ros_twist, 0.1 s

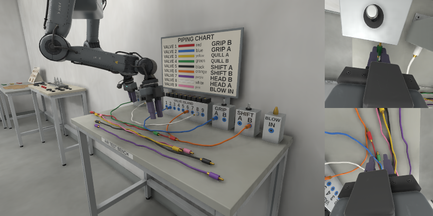R 313 -323 98, 12 -20 -97, -86 -51 0, 27. L 224 196 57, 17 13 -98, 57 -82 -1, 14. Base. Camera 215 -1103 344, 15 95 -26, 99 -16 -3

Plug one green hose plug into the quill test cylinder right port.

right_twist: {linear: {x: 0.000, y: 0.000, z: 0.000}, angular: {x: 0.00, y: 0.00, z: 0.00}}
right_gripper: {position: 0.027}
left_twist: {linear: {x: 0.013, y: 0.006, z: -0.001}, angular: {x: 0.00, y: -0.04, z: 0.00}}
left_gripper: {position: 0.000}
cmd_vel: {linear: {x: 0.000, y: 0.000}, angular: {z: 0.00}}
